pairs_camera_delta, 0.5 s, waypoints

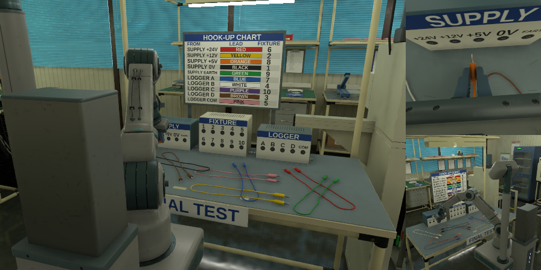R -198 22 1376, 13 71 70, 96 9 -27, 10. Base. Camera 466, 0 -96 -28

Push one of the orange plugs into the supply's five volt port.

position x=+18 y=-3 z=+14 rotation rx=+0.2 ry=+0.5 rz=+0.0 grip=-10 | base forward=+0 left=+0 turn_left=+0.0
